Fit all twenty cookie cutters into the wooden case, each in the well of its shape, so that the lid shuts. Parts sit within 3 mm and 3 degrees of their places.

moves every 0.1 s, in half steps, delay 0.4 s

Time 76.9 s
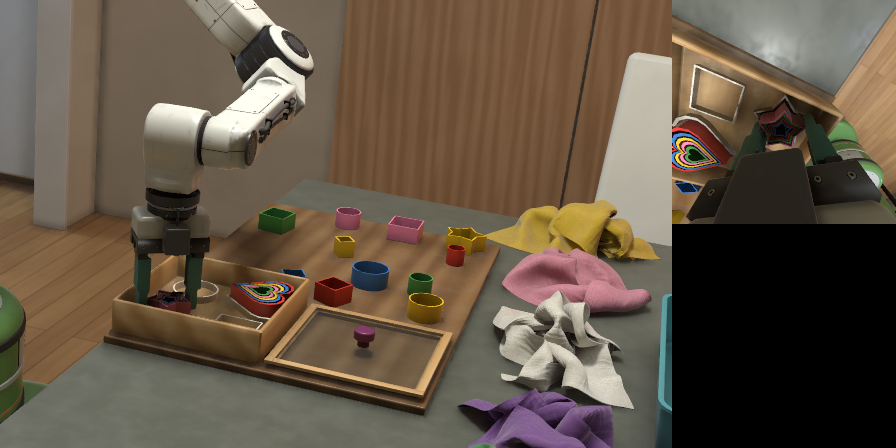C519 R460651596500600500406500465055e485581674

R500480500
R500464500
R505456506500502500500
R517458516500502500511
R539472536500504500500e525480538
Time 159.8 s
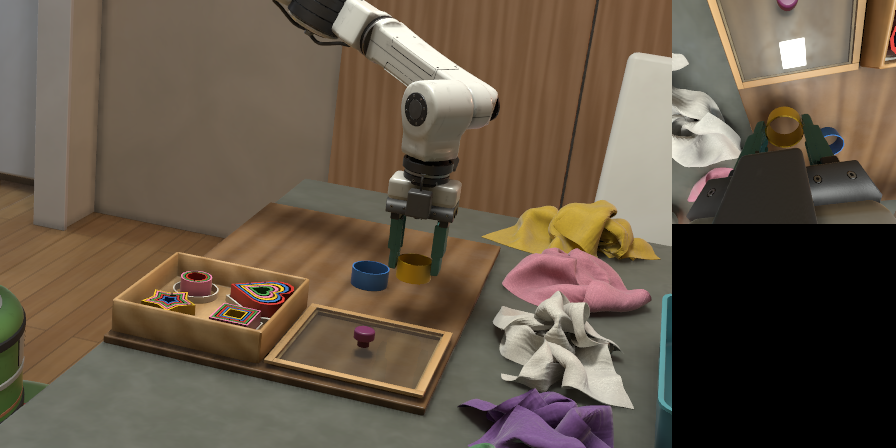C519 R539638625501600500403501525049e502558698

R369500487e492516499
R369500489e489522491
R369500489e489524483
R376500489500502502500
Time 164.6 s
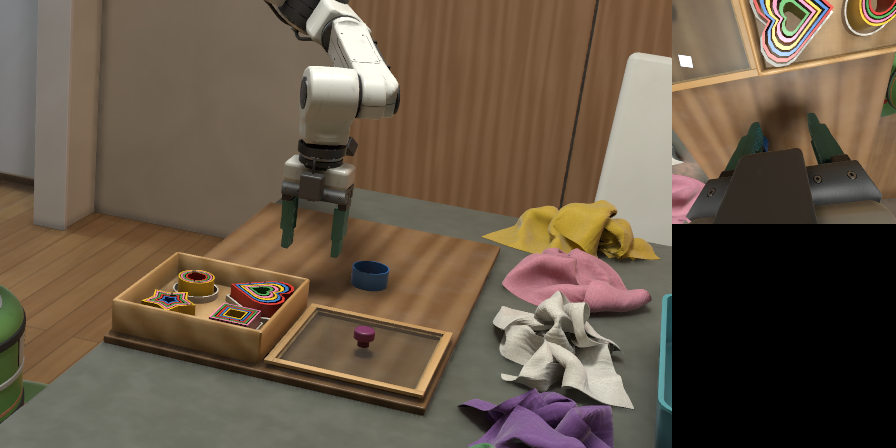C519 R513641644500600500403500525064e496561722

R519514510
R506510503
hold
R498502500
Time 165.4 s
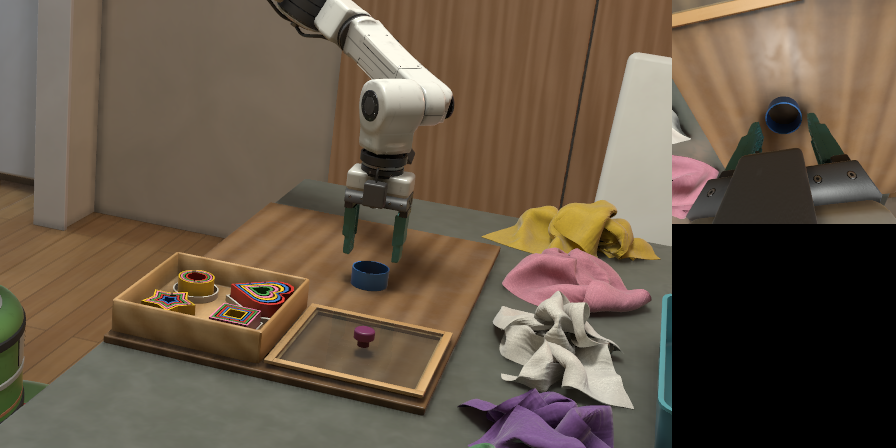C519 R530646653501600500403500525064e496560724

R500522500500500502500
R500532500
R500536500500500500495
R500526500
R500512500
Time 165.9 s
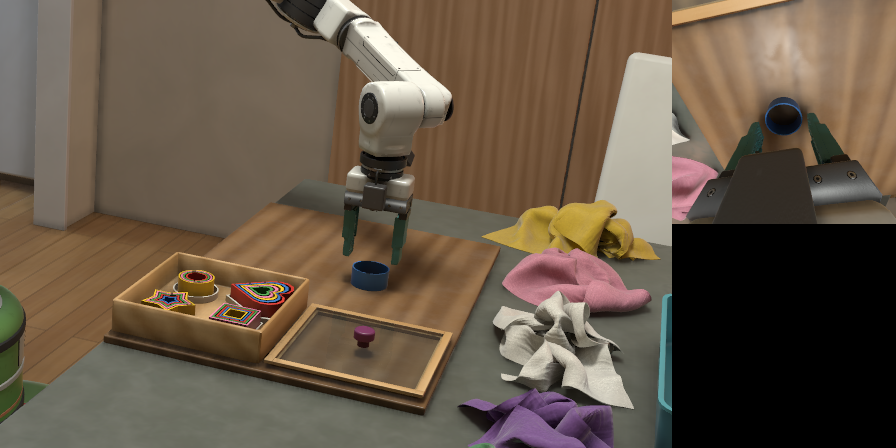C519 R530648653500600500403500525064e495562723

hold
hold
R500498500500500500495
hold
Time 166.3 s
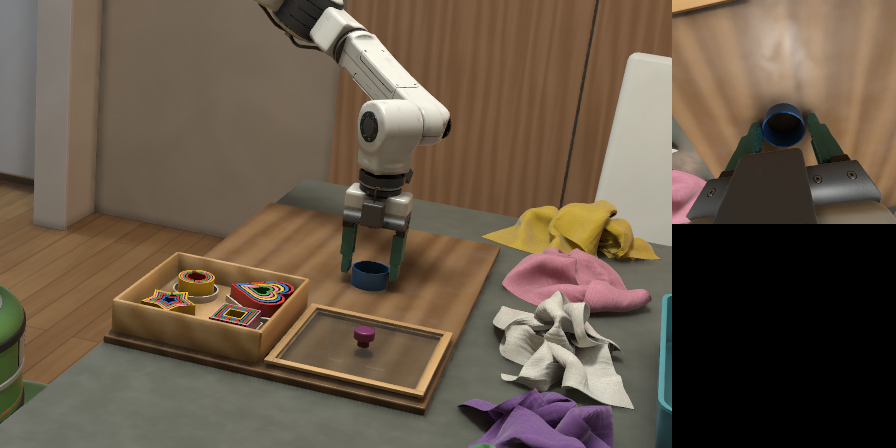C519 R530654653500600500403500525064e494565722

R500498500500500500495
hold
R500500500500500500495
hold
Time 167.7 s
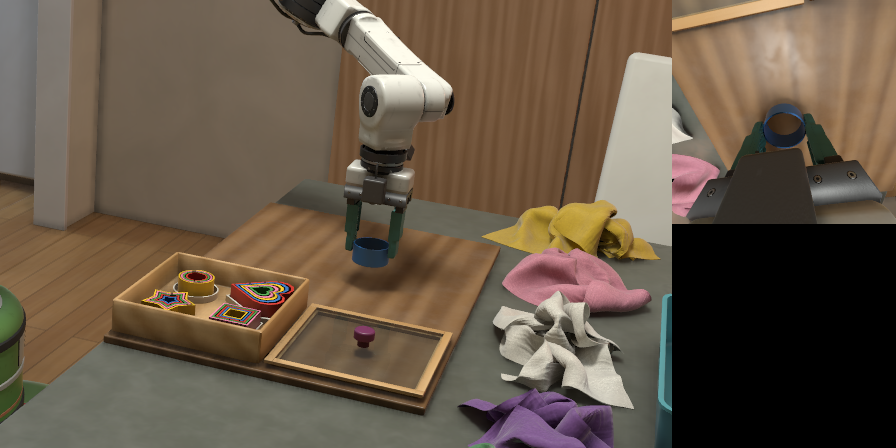C519 R528640652500600500403500525055e497557725

R379500433e507520444
R379500435500502500500e504524436
R381500435
R387500438500502502500
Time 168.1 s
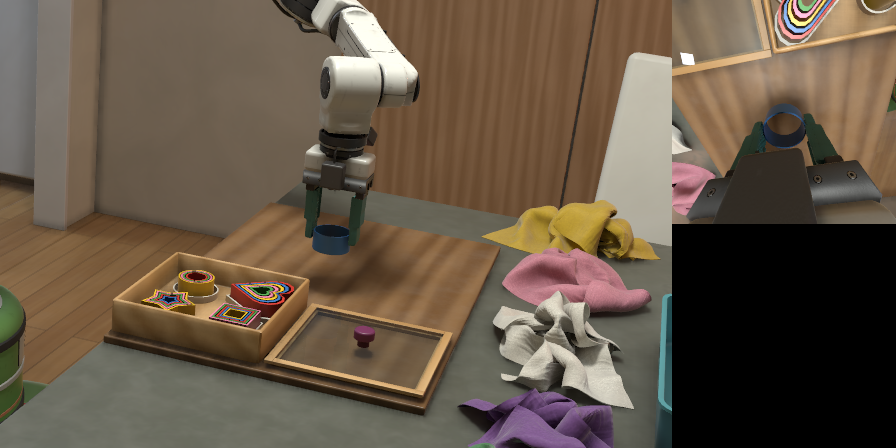C519 R507638641500600500403500525055e498560719

R398500445
R425500459
R454502474
R479506488
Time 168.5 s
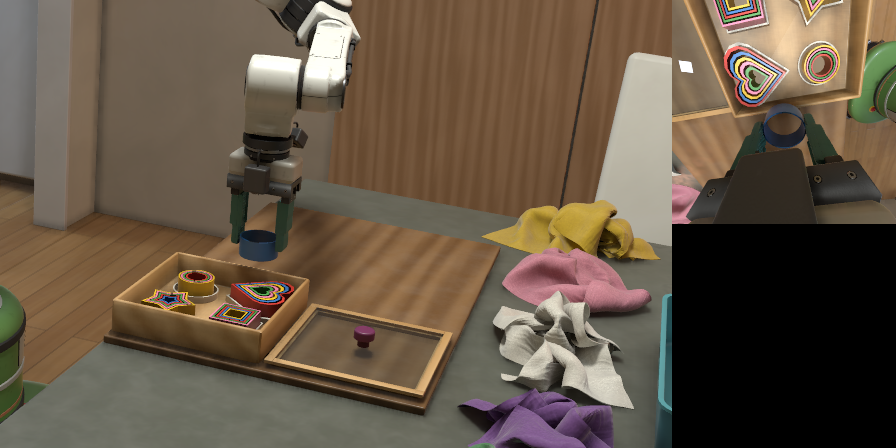C519 R481638627500600500404500526055e498566704

R494510497
R500510500
R500508500
R500504500
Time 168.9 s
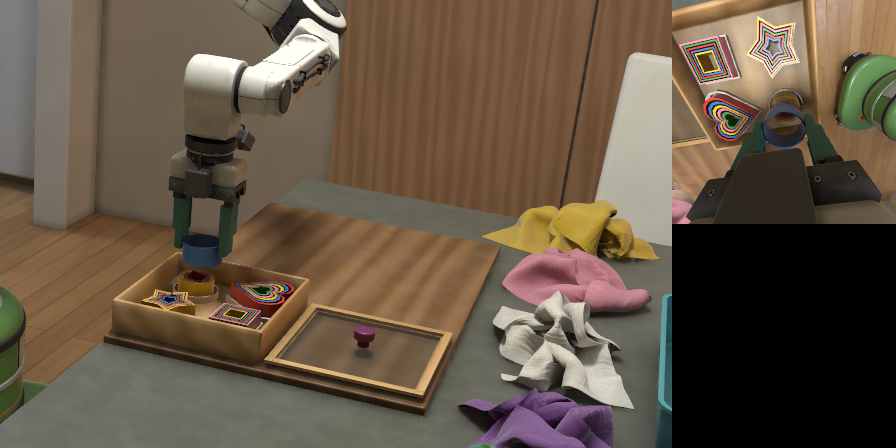C519 R467638619500600500404500527055e496570696

R500502500
hold
hold
hold
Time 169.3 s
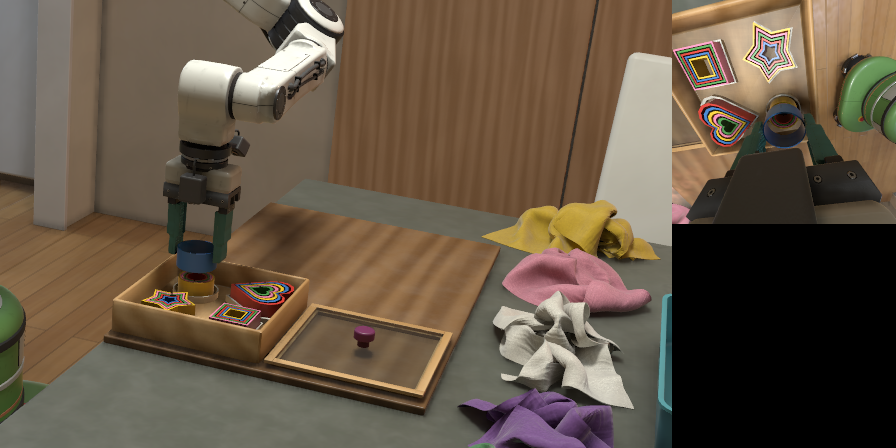C519 R467640619500600500404500527055e495571696

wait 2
R502508502
R502516502
R500522502
R500526500
R500530500e496506498
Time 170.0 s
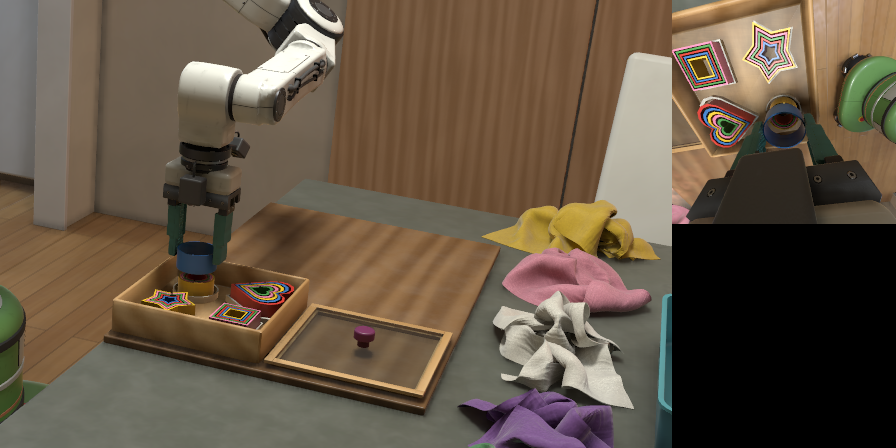C519 R467641619500600500404500527055e495571696

R500534500500500498507
R502528500
R500516500500500500510
R500508500500500500507
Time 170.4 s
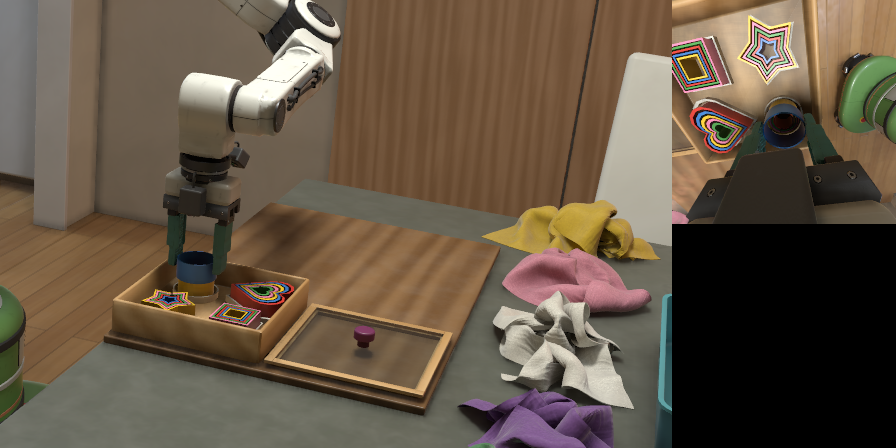C519 R467646619500600500404500527055e494573696

hold
hold
hold
hold
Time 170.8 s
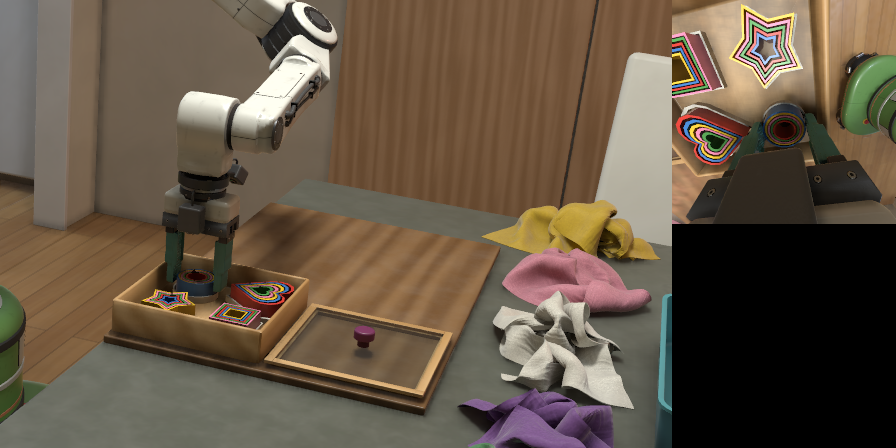C519 R467651619500600500404500527065e493574696

hold
R500482500
R500464500
R506454499
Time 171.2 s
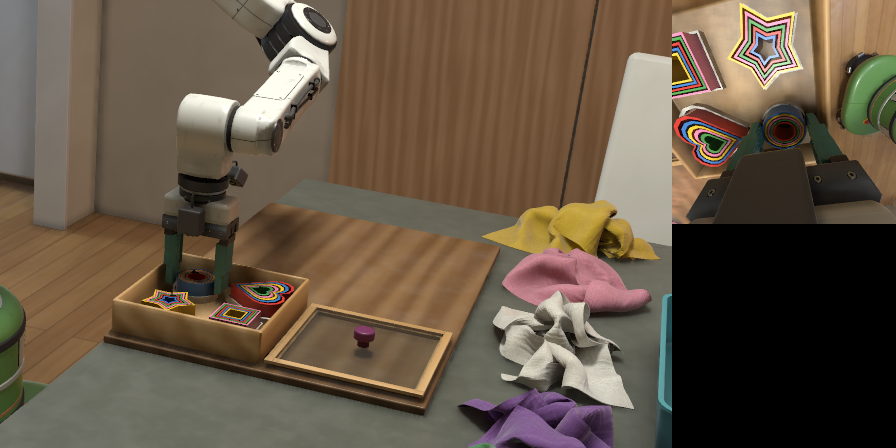C519 R467651619500600500404500527062e493574696

R517454491500500500481
R544470480
R567490468
R590500458
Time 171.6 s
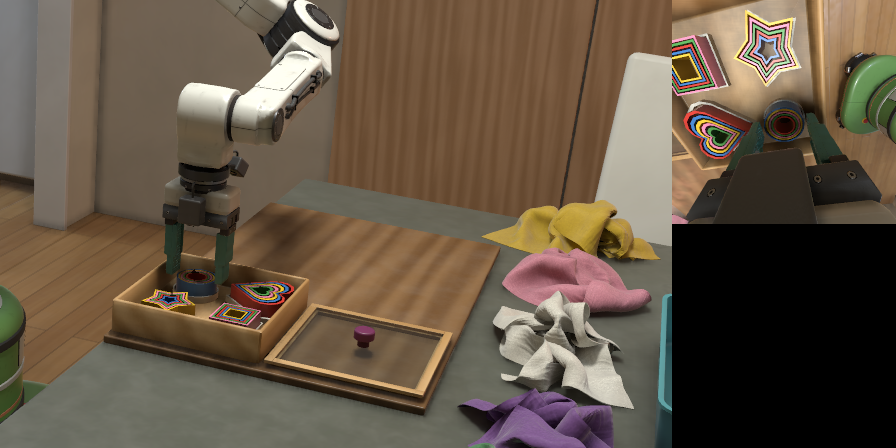C519 R468645619500600500404500527062e495572696

R603500453e511478465
R607500449e510476457
R607500447e506478450
R607500447498500500500e503480444
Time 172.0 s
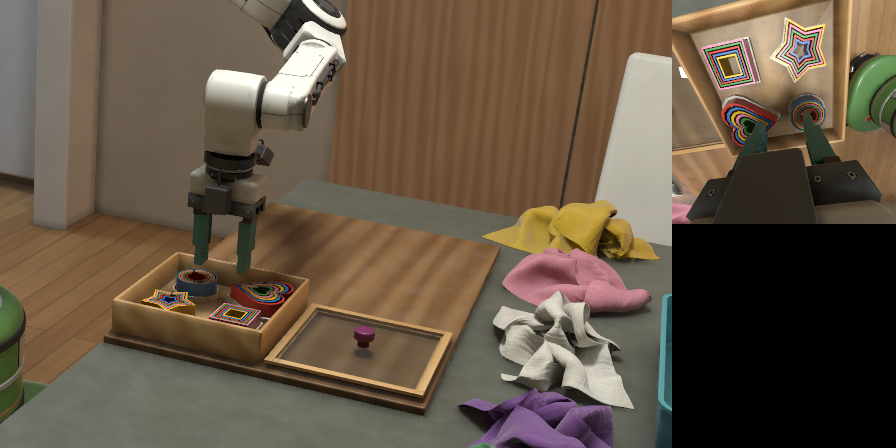C519 R481641613500600500404500527043e497568692

R607500449e500480436
R603500451
R592502456
R567508468
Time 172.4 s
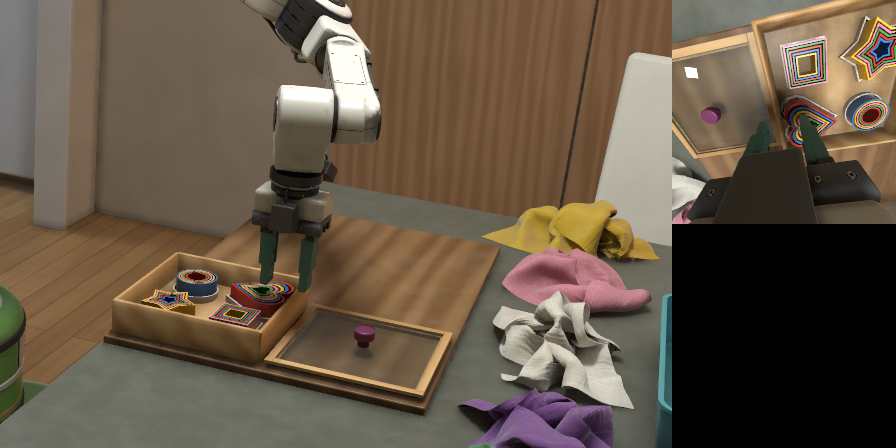C519 R504642601500600500404500527043e498563681

R540512481
R519514492
R506510499
R500506500500500500500
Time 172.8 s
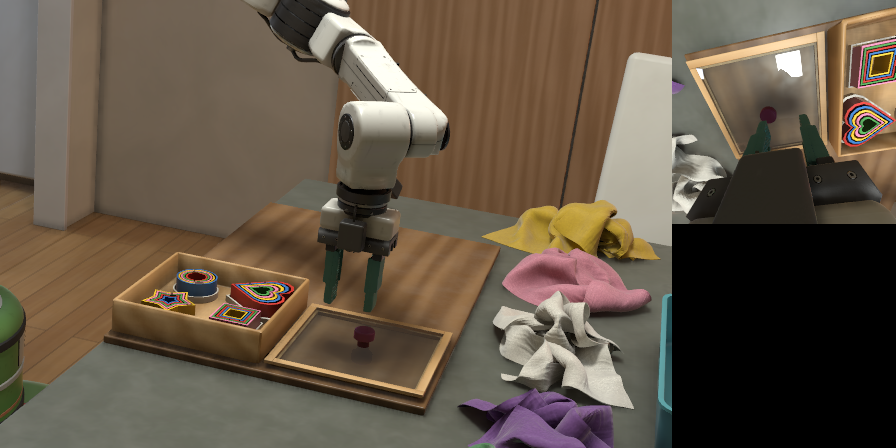C519 R524642592499600500404499527043e496560666

R500502500
hold
hold
R502506500
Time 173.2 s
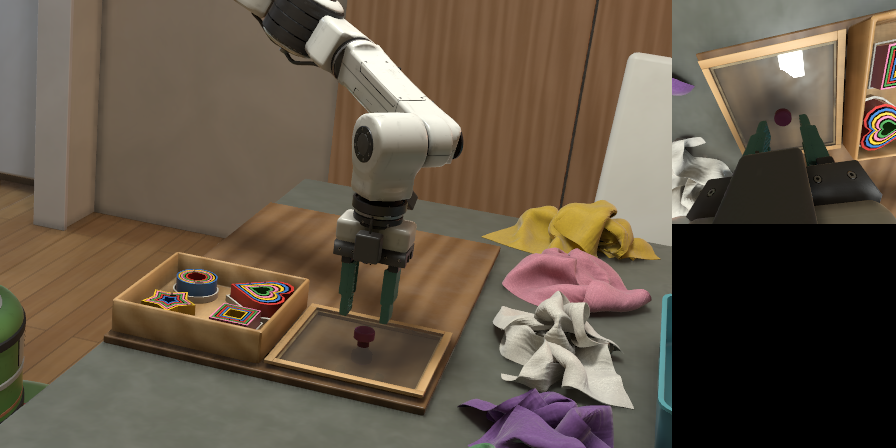C519 R526645591500600500404500527043e495561663

R502514500500500498500
R500524500
R500530498
R500532500
R500526500500500500477
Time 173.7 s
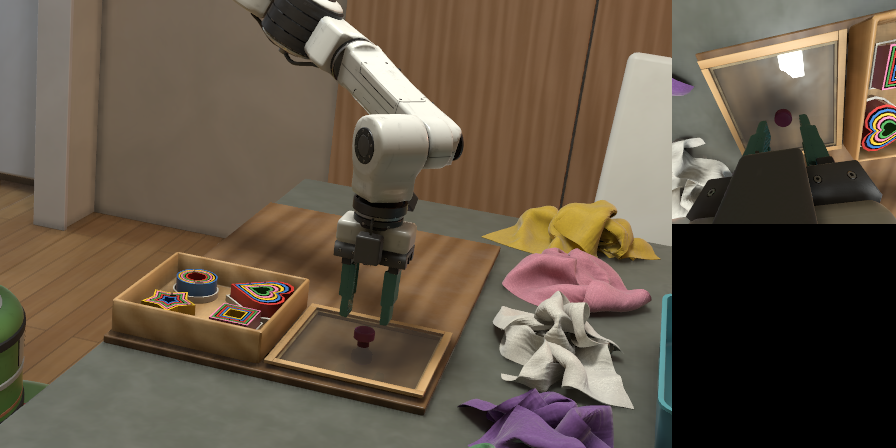C519 R526646591500600500404500527043e494561663

R498518500
hold
hold
R502500500
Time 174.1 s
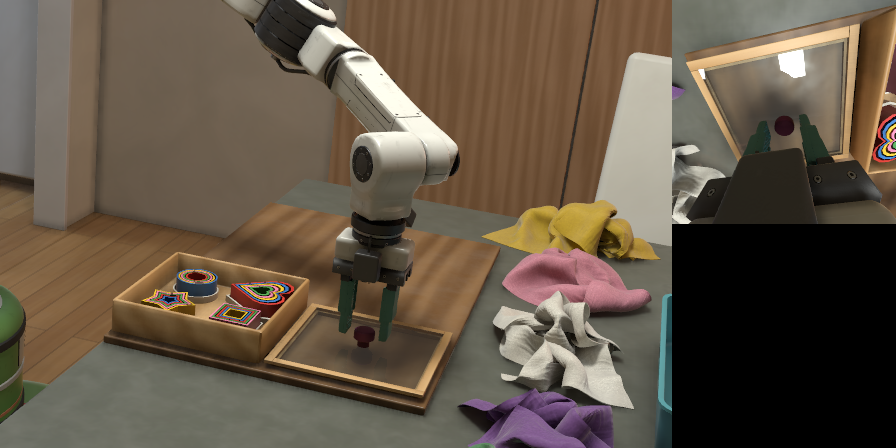C519 R527652591500600500404500527043e491564660

hold
hold
R500500500500500500492
hold
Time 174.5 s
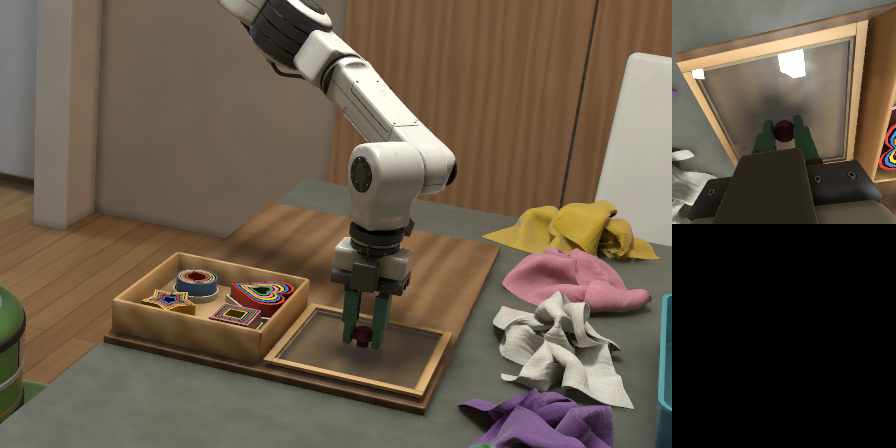C519 R526654591500600500404500527027e491564659

hold
R500482500
R500462500
R500434500e528470527
R496420502e531462531
R479430506
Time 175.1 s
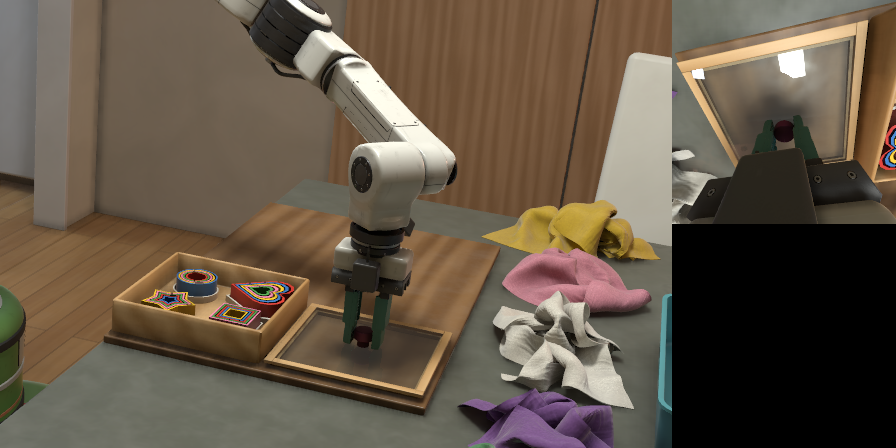C519 R526653591500600500404500527027e491564659

R455456512
R420480521
R391492529e509514557
R371498533e503518552
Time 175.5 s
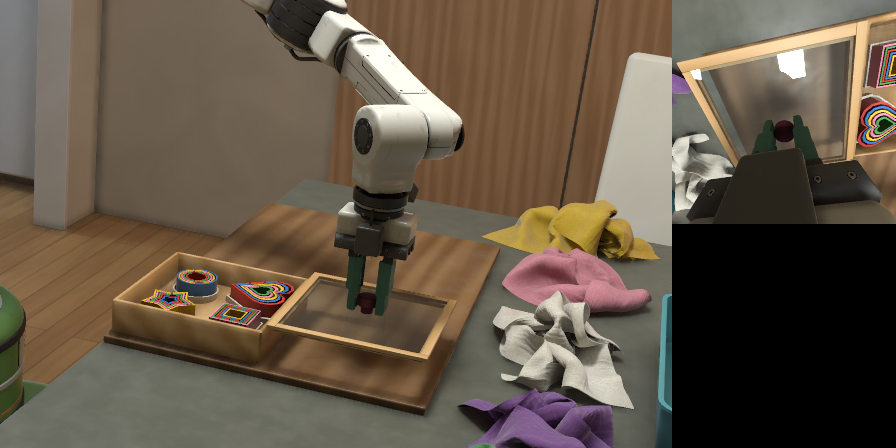C519 R525638591500600500404500527027e497558666

R364500534e498522542
R366500534e495522530
R379500532e492520517
R412498522
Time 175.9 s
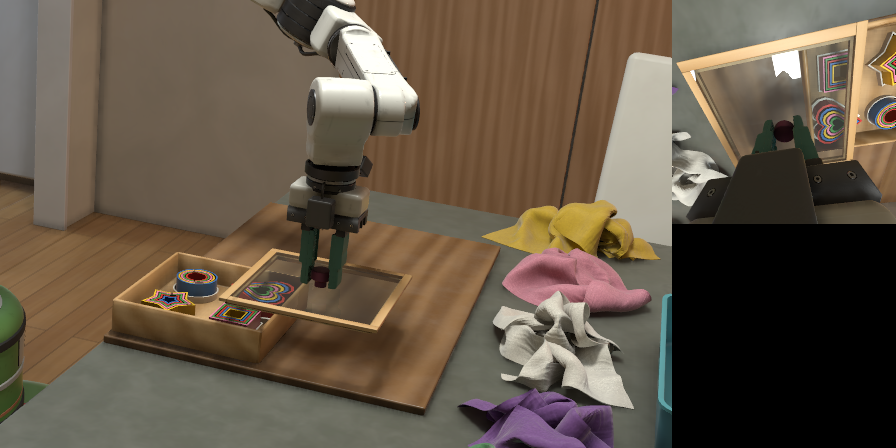C519 R503636597501600500404501527027e499560678

R445500513
R473506506
R492510501
R500508500
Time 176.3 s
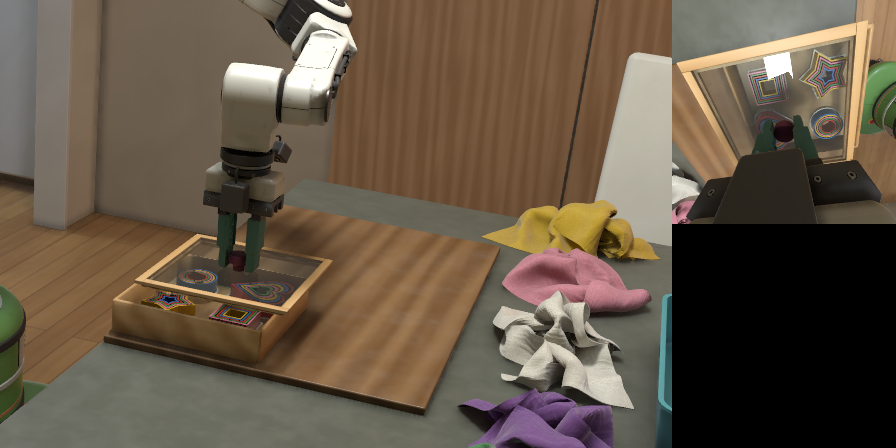C519 R479636603501600500404501527027e498565683

R500506500
R500504500
hold
hold
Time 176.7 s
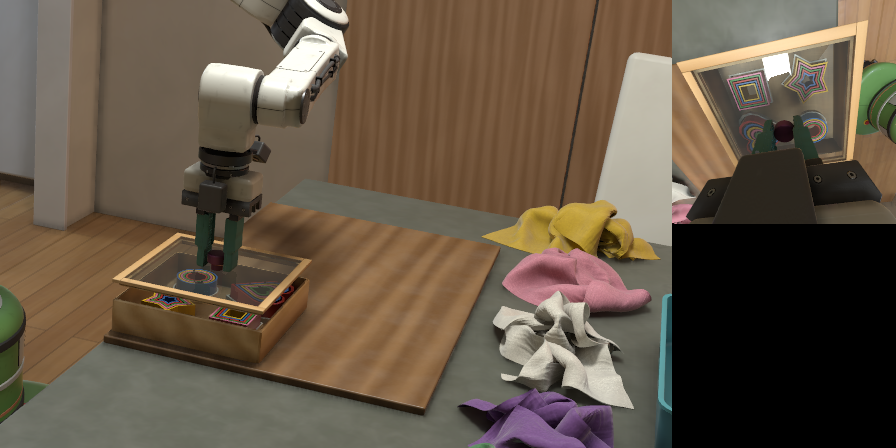C519 R475638604500600500404500527027e497566683

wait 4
R500502500
R502506500
R500508500
R500510500
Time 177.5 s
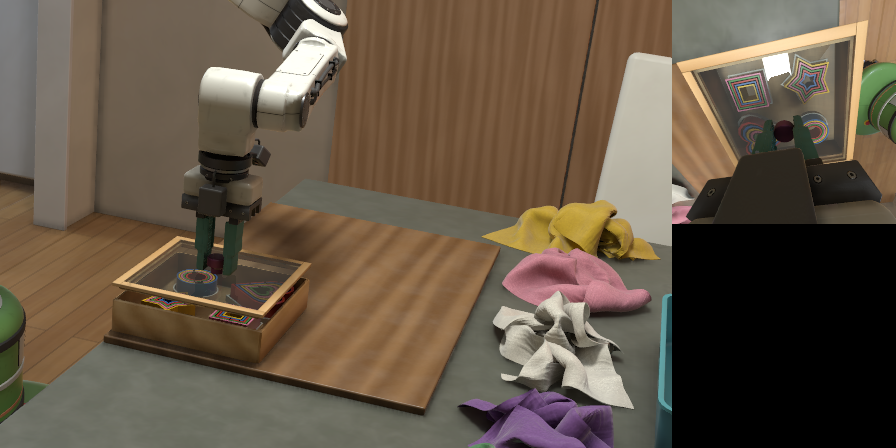C519 R475639604500600500404500527027e497567683

R500512500
R500514500
R498512500
R498506500
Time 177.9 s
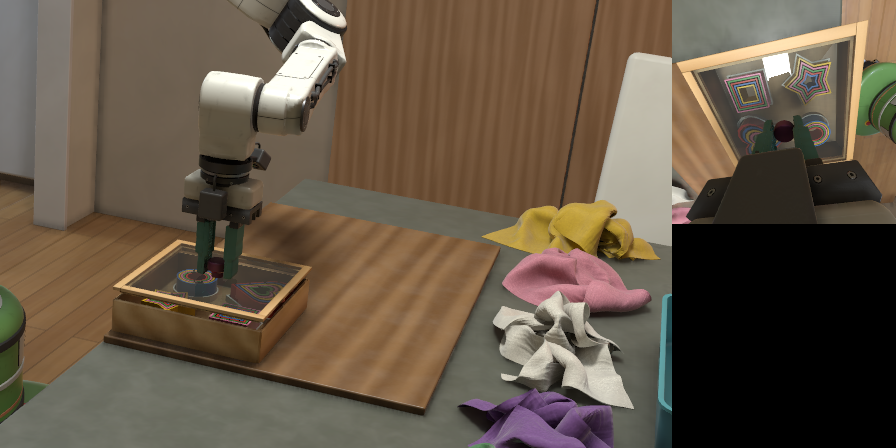C519 R475641604500600500404500527027e496568683

R500502500
hold
hold
R500500502500498498515
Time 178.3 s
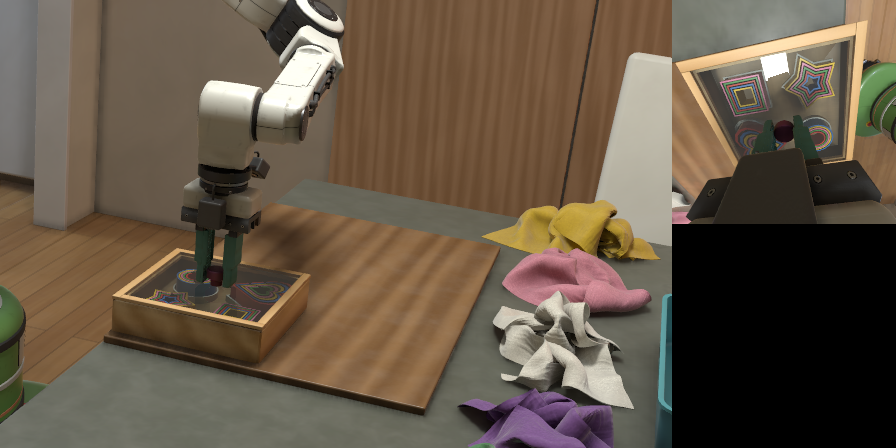C519 R475643604500600500404500527027e495569683

hold
R500500500
hold
hold
hold
